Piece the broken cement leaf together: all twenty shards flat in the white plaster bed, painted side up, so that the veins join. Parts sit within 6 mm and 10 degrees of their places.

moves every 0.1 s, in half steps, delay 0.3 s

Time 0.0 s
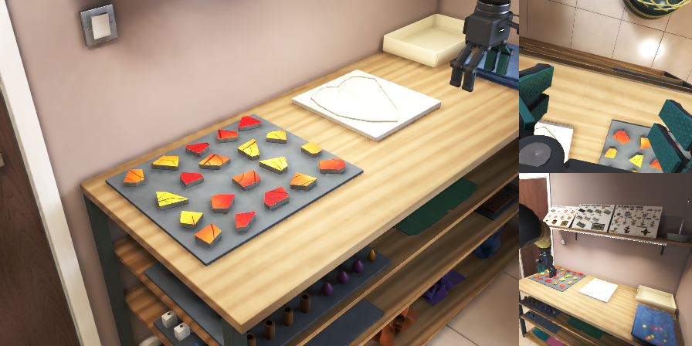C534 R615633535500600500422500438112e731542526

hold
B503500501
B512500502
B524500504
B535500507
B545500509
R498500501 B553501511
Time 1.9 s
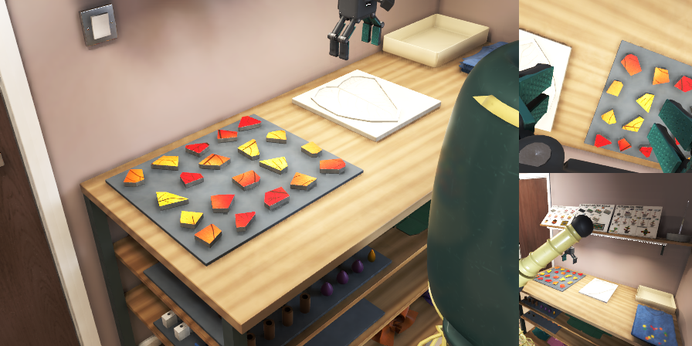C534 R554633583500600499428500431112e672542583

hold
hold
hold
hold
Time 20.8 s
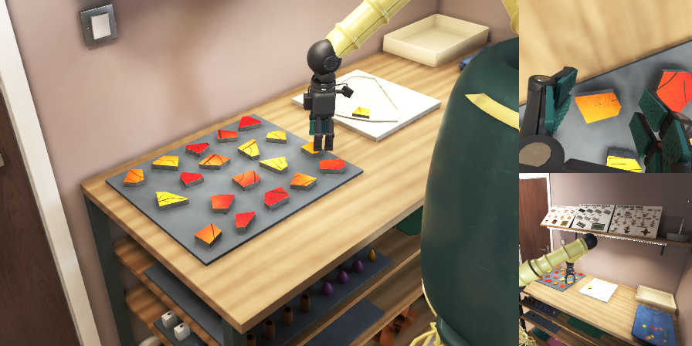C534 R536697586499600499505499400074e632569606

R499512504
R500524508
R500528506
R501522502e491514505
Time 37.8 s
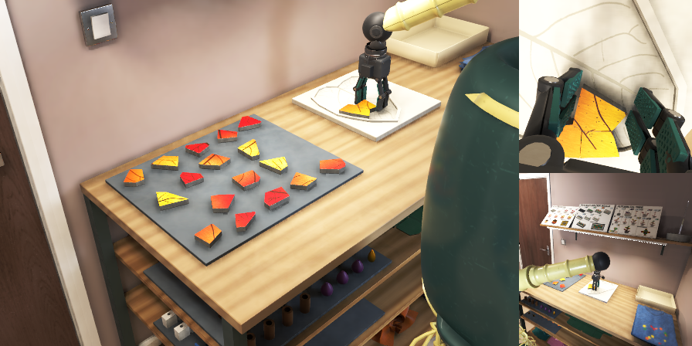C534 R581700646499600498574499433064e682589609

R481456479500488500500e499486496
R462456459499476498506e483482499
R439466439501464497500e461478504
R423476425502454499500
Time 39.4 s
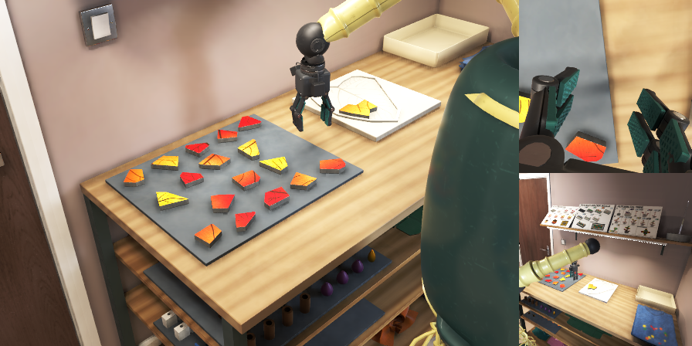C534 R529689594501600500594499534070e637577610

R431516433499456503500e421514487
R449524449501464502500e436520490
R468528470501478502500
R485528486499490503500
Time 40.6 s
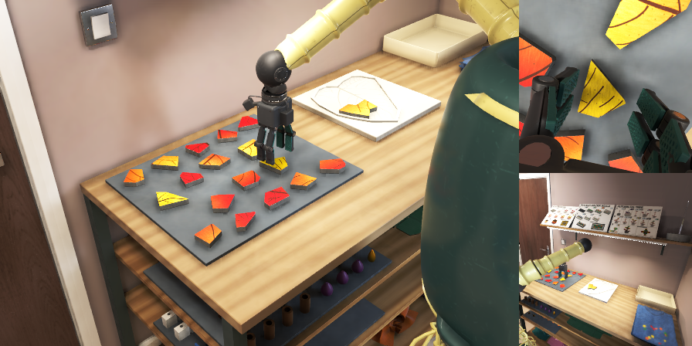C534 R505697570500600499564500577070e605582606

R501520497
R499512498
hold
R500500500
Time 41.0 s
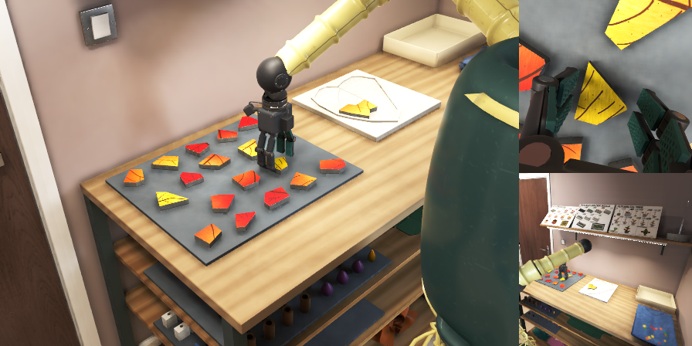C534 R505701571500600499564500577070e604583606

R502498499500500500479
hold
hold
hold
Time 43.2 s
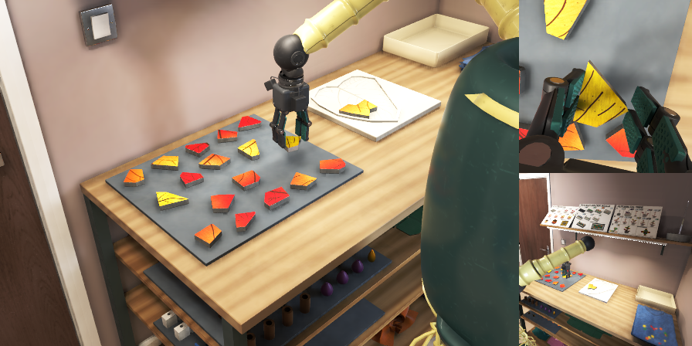C534 R517689579499600500591501541057e618575607

R554498538500570500500e550482499
R553498536502570499500e549484497
R551498537501570497500
R552498539499570498500
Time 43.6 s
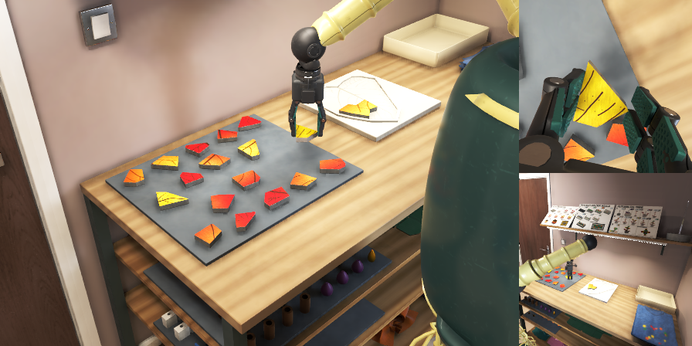C534 R527689586500600499600500495057e630572607

R552500539500570500500e549488495
R553500536500570500500e547490496
R551498537499570498500e546488494
R551498537499570498500e544488493
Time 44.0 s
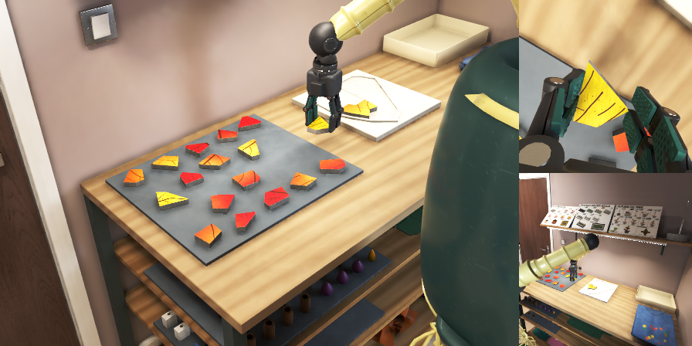C534 R540688596500600499580500440057e641568606

R552498539501570497500e543488491
R552498539502570499500e543488489
R552500539500570500500e541488490
R551500537499570498500e541488490
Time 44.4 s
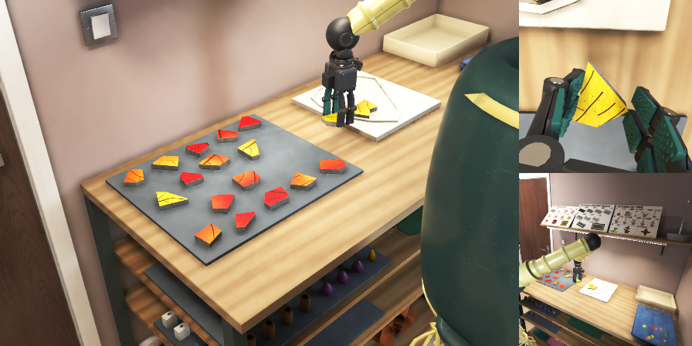C534 R551689604500600499538499407057e652566605

R551498537499572498500e538490488
R551500537499572498500e538490488
R552500539502570499500e534488487
R554502538502570499500e531488486
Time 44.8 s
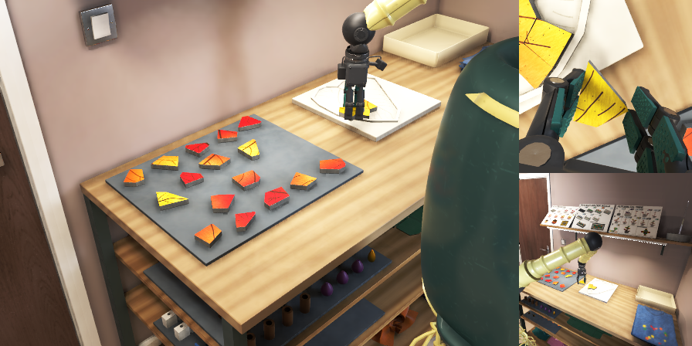C534 R563689613499600499485499401057e661564603

R551504537500568500500e529490487
R550506535499562498500e528494489
R548510533499552498500
R535516525500532500500
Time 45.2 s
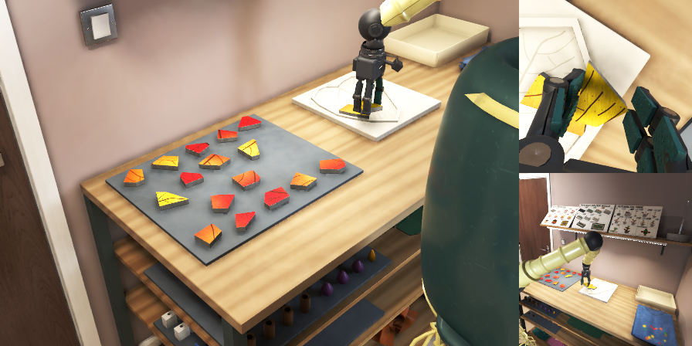C534 R573689620499600499442499419057e670562600

R521520514502514499500
R508514506
hold
R499498498500500500500
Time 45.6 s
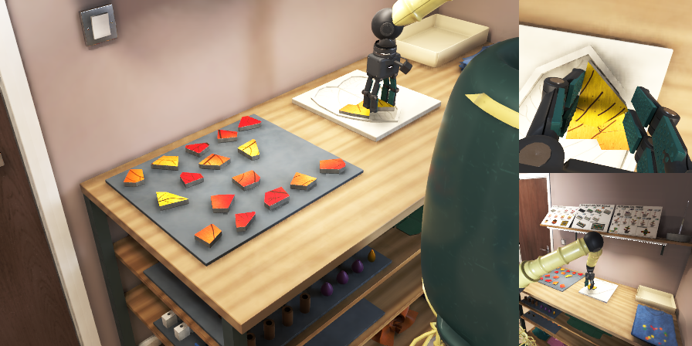C534 R583692628498600499415498447057e675562599

R499498498
hold
R498504501
R500508500
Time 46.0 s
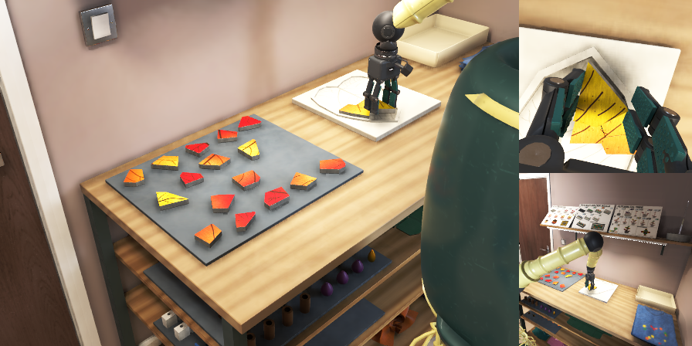C534 R584693628499600500415499448057e675562599

R500508500
R499506498
R499506498
R499508498
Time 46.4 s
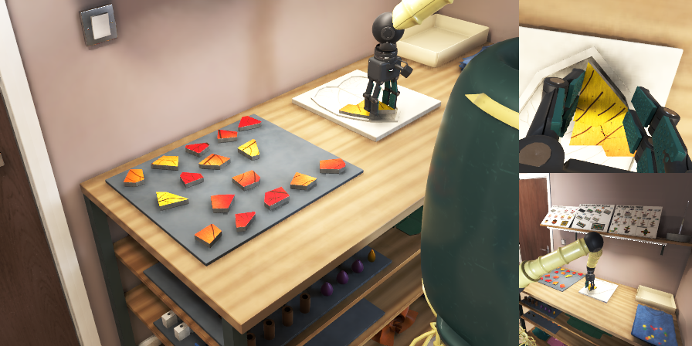C534 R584695628499600500415499448057e674562599

R498508501
R497508503499500503500e509516508
R499510503498500507500
R502510499497500509500
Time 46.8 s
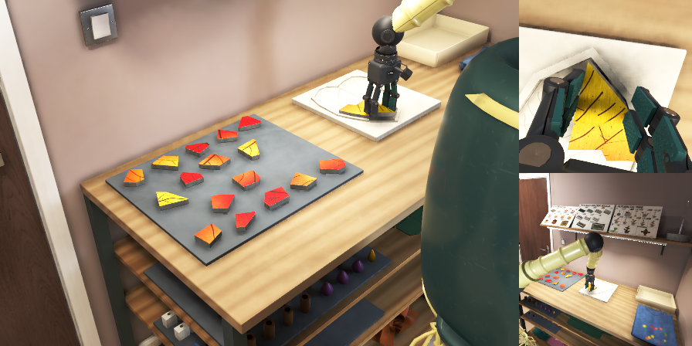C534 R584697628499600500415499448057e673563600

R502506499496500508500
R499502498497500505510
R499502498500500500509
hold
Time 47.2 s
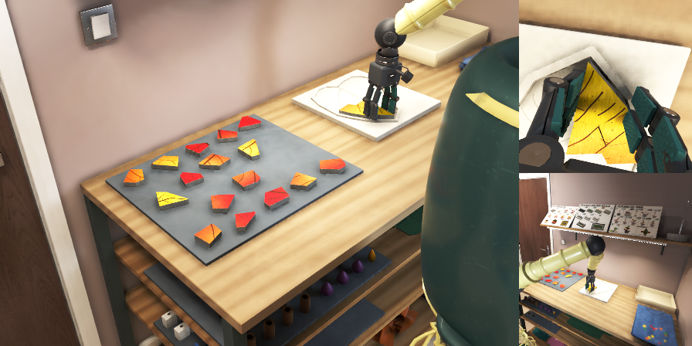C534 R584699629494600497415494448057e677567601

hold
R499500498500500500500
hold
hold
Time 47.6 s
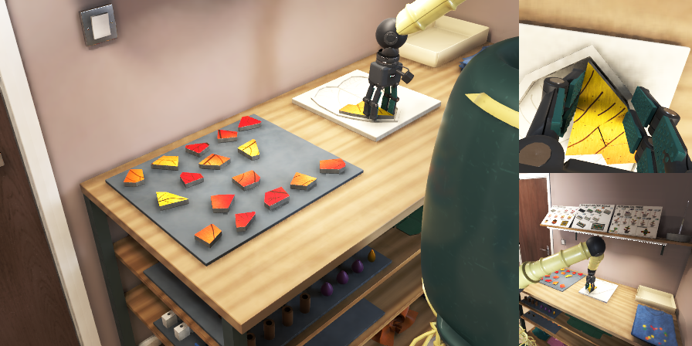C534 R584699629493600497415493448057e678568602

hold
hold
R497482499
R492466494
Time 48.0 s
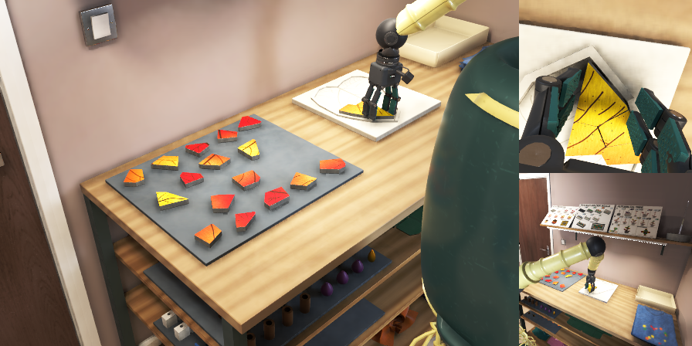C534 R584699629493600497415493448066e678568602

R470458478500498500500e487478491
R443460459500494500500e461474495
R418472444501492497500e427468500
R402482432501490497500e403468503
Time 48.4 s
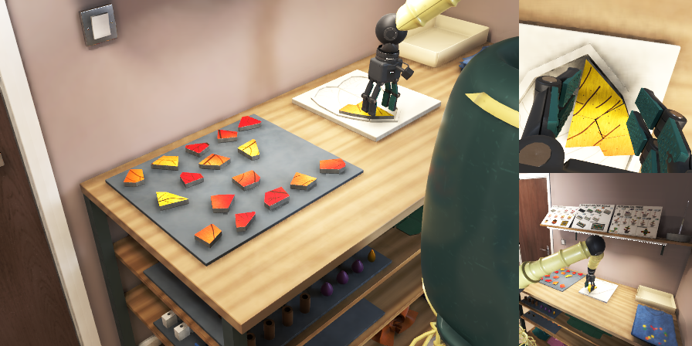C534 R583696628493600497415493448066e679566600

R394490426500488500500e392474502
R393496424500488500500e389478499
R393500424500488500500e386484495
R391500425500488500500e387488493
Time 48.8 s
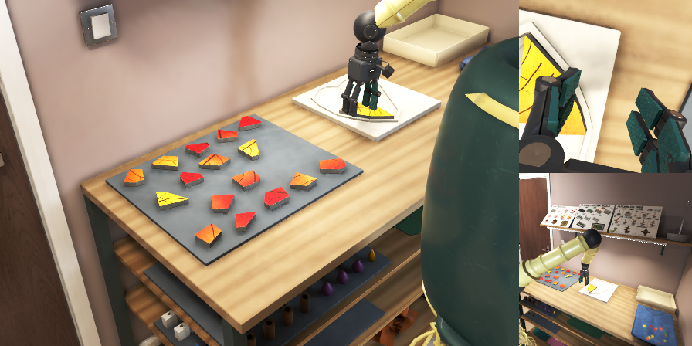C534 R567690617495600497418494443066e664559600

R391498425500490500500e390492488
R392498427500490500500e390496484
R392498427500488500500e392500481
R392500427501488502500e392502477
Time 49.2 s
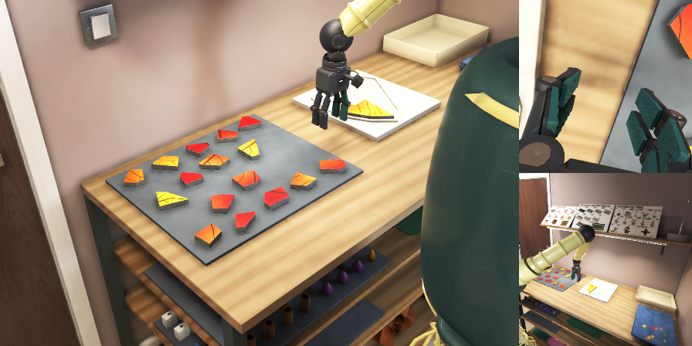C534 R543689601496600497423495436066e639555599

R391500425501488502500e395506472
R391498425500488500500e396510469
R392500427500490500500e398514467
R392500427501490502500e401516464
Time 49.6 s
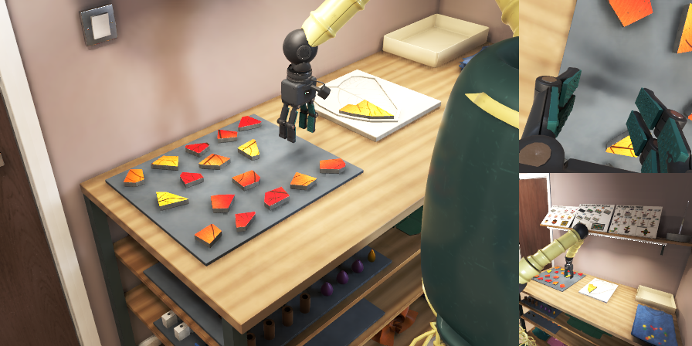C534 R517689582497600498430496429066e614554594

R392500427501488502500e404522460
R392498427502488499500e407524457
R392500427502488499500e408528453
R392500427501488502500e409530450
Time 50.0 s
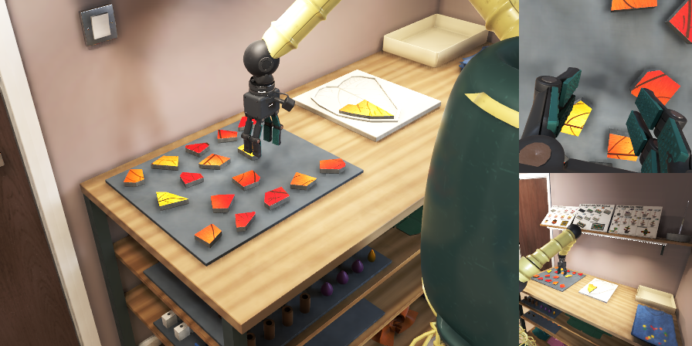C534 R494689566498600498436497423066e591557587

R391500425501490502500e413532447
R394500426503490501500e414538445
R394504426503488501500e415544442
R397508431501488502500e419546439
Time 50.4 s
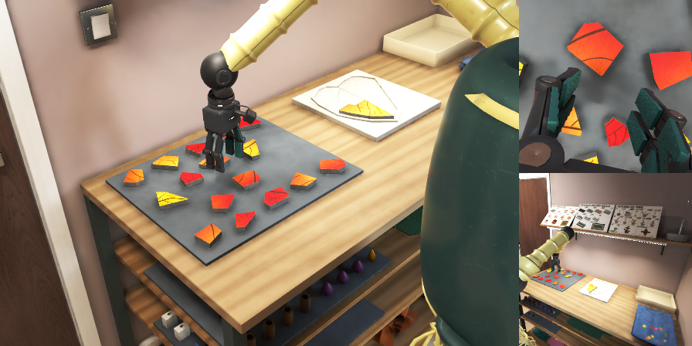C534 R470689550499600498443498418066e570563576

R410518440500490500500e429548445
R428524451501492502500e442546455
R456528472e462536472
R480528489501498502500e479526488
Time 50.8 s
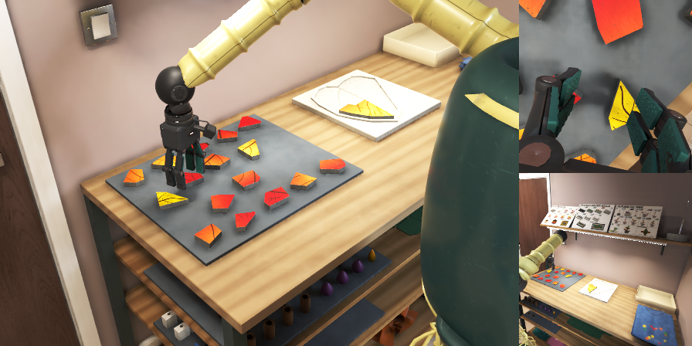C534 R448690534500600499450499413066e552573564

R494518500e491514497
Re498504501
hold
hold
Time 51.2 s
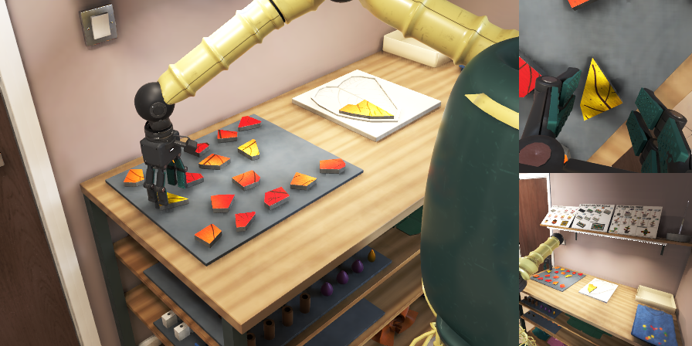C534 R440696528500600499453499412066e542581557

hold
hold
R501500502
hold
hold
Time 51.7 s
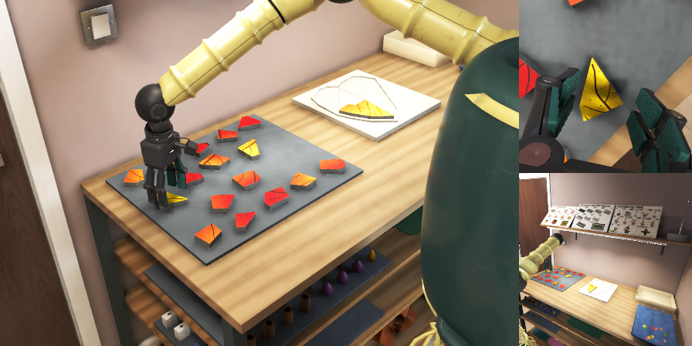C534 R440697528500600499453499412066e542582557

hold
R500512500
R498524501
R497528499
R499522498
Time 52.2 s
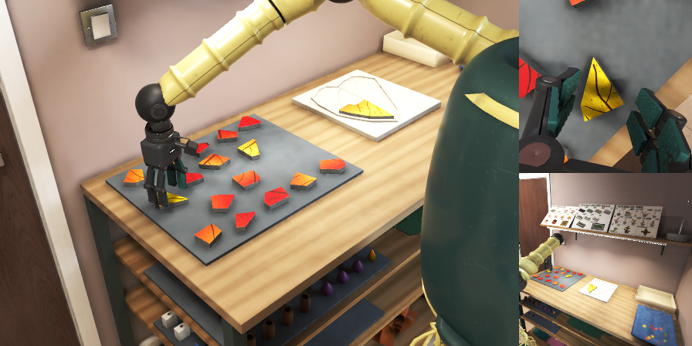C534 R440697528500600499453499412066e542582557

hold
R500502500
R500500500500500500479
hold
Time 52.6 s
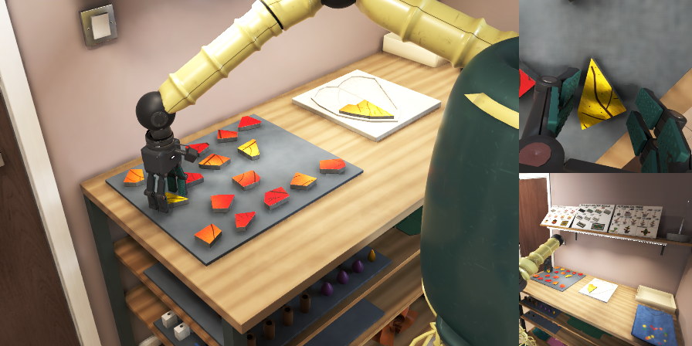C534 R439702528500600499453499412066e541585557

hold
hold
hold
hold
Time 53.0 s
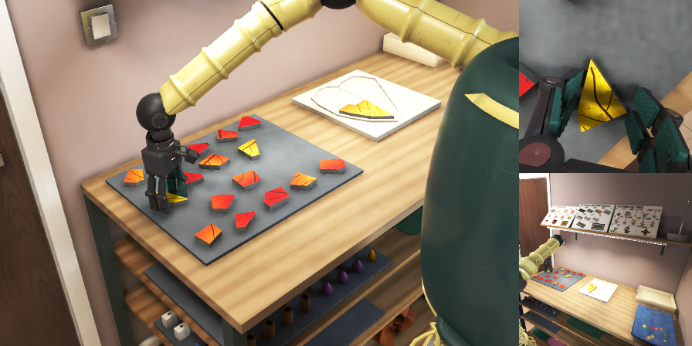C534 R439702528500600499453499412054e541585556

R500482500
R503464503e513482509
R521448514500504500500
R542446529498508501500
R570456552498516501500
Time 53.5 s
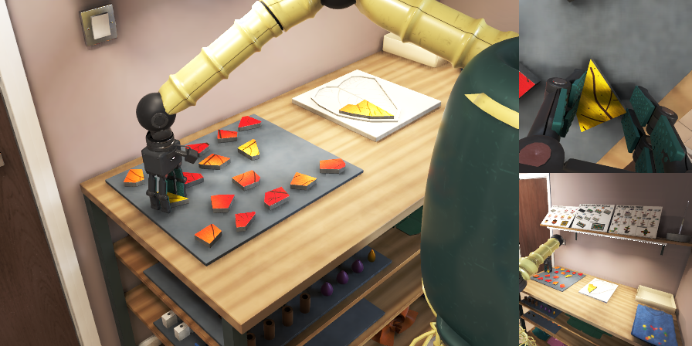C534 R439701528500600499453499412054e541584556

R594472567500522500500e575440552
R605484575500526500500e580448557
R607494576499528498500e581452552
R607498576499528498500e579456545
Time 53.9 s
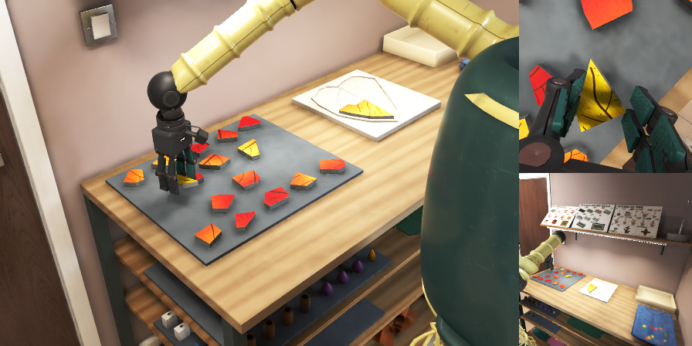C534 R448691535499600499447498415054e550573562

R606498574499528498500e579458540
R609498575499528498500e581462538
R607498576499530498500e582464535
R607500576499530498500e583468533
